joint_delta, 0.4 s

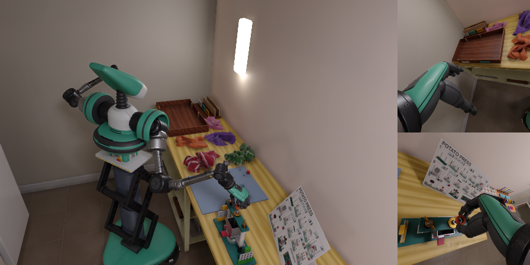R joints -39 25 99 101 44 -86 -1, -41 -746 1085, 0 0 -100, 31 -95 0, 21, tips 16 26 125, 24 62 126, 6 62 126, -10 43 56, -22 42 51. L joints 32 81 -2 129 78 -89 38, 394 314 1250, 0 0 -100, -100 0 0, 96, tips 15 12 123, 21 -106 124, 4 -106 125, -13 -107 122, -28 -104 102. Torso joints 387. Base. Camera -960 -1010 2044, 75 41 -52, 50 -86 4

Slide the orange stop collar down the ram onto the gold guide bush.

R512480481496490527491485t501510498i499494499m500496499r500500500l501499501 L499500501500500500500500 B500500500
